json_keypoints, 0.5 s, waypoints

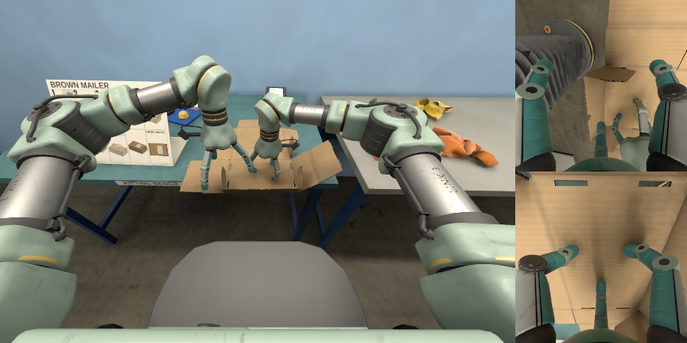R 549 -34 17, -1 1 -100, -87 49 1, 74, tips 0 -45 146, 39 23 146, -39 22 146. L 459 103 115, -15 -1 -99, 85 52 -13, 142, tips 0 82 146, 71 -41 147, -71 -41 146. Base. Head 0 47. Camera 103 0 489, 68 0 -73, 0 -100 0
{"right": {"points": [550.2, -35.1, 137.2, 590.1, -57.2, 16.7, 508.2, -11.8, 17.6], "thumb": [0.0, -44.8, 146.1], "index": [38.6, 22.5, 146.3], "middle": [-39.0, 22.4, 146.3]}, "left": {"points": [476.1, 103.6, 233.8, 527.3, 144.7, 104.8, 390.0, 61.2, 125.5], "thumb": [0.0, 82.3, 146.3], "index": [70.9, -40.9, 146.7], "middle": [-71.1, -41.1, 146.5]}, "base": [0.0, 0.0, 0.000], "head": [0.002, 0.823]}

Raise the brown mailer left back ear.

{"right": {"points": [549.3, -35.0, 126.8, 592.3, -59.1, 6.8, 506.2, -11.1, 6.8], "thumb": [0.0, -44.9, 146.1], "index": [40.6, 23.5, 148.4], "middle": [-44.5, 24.4, 147.5]}, "left": {"points": [522.5, 127.4, 229.2, 555.9, 173.0, 102.6, 462.1, 71.9, 117.5], "thumb": [0.0, 66.6, 146.7], "index": [57.4, -33.3, 147.2], "middle": [-56.4, -32.5, 146.9]}}
